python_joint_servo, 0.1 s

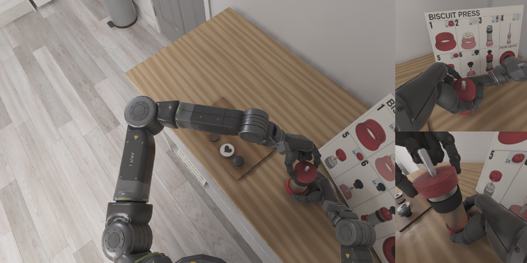R joints 72 14 -63 74 -91 47 -151, 555 127 882, -38 66 -64, 86 51 1, 58, tips 17 9 124, 24 79 125, 7 84 125, -10 43 56, -22 41 51. L joints 116 54 -100 102 99 -45 52, 552 133 1008, -8 -55 -83, -99 14 0, 37, tips 15 -11 124, 15 -81 125, 6 -44 63, -10 -41 57, -22 -41 52. Torso joints 207. Base. Camera 224 -10 1804, 16 47 -87, 84 -52 -13
right.servo_j([1.253, 0.249, -1.102, 1.294, -1.582, 0.828, -2.632])
right.gripper.move(0.058)
right.move_thumb(0.017, 0.009, 0.124)
right.move_index(0.024, 0.079, 0.125)
right.move_middle(0.007, 0.084, 0.125)
right.move_ring(-0.010, 0.043, 0.056)
right.move_little(-0.022, 0.041, 0.051)
left.servo_j([2.025, 0.939, -1.743, 1.781, 1.720, -0.782, 0.915])
left.gripper.move(0.037)
left.move_thumb(0.015, -0.011, 0.124)
left.move_index(0.015, -0.081, 0.125)
left.move_middle(0.006, -0.044, 0.063)
left.move_ring(-0.010, -0.041, 0.057)
left.move_little(-0.022, -0.041, 0.052)
torso.move(0.207)
base.move(0.000, 0.000, 0.000)

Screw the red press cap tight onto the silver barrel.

right.servo_j([1.255, 0.249, -1.102, 1.294, -1.580, 0.832, -2.633])
right.gripper.move(0.042)
right.move_thumb(0.016, 0.030, 0.121)
right.move_index(0.023, 0.070, 0.124)
right.move_middle(0.006, 0.073, 0.123)
right.move_ring(-0.010, 0.043, 0.055)
right.move_little(-0.021, 0.041, 0.052)
left.servo_j([1.842, 0.868, -1.518, 1.543, 2.037, -0.974, 0.340])
left.gripper.move(0.022)
left.move_thumb(0.017, -0.032, 0.121)
left.move_index(0.017, -0.059, 0.121)
left.move_middle(0.006, -0.045, 0.063)
left.move_ring(-0.010, -0.043, 0.056)
left.move_little(-0.021, -0.041, 0.052)
